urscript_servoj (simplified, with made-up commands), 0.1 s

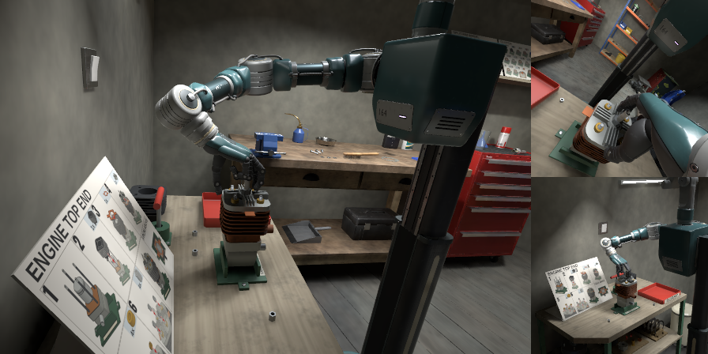R joints 83 15 -101 68 -54 105 55, 455 -16 1020, -18 -1 -98, -98 1 18, 72, tips 15 3 125, 24 90 126, 6 91 125, -10 40 66, -22 39 59. Torso joints 822. Base. Camera 574 645 1265, -26 -92 -30, -97 23 12
servoj([1.4409, 0.2642, -1.7623, 1.1848, -0.9482, 1.8292, 0.9518])
rq_move(63)
set_thumb([0.015, 0.003, 0.125])
set_index([0.024, 0.090, 0.126])
set_middle([0.006, 0.091, 0.125])
set_ring([-0.010, 0.040, 0.066])
set_little([-0.022, 0.039, 0.059])
set_torso([0.822])
set_base([0.000, 0.000, 0.0000])

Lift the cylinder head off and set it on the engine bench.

servoj([1.4295, 0.2619, -1.7671, 1.1777, -0.9564, 1.8211, 0.9427])
set_index([0.024, 0.091, 0.126])
set_ring([-0.010, 0.041, 0.066])
set_little([-0.021, 0.039, 0.059])
set_base([0.000, 0.000, 0.0003])
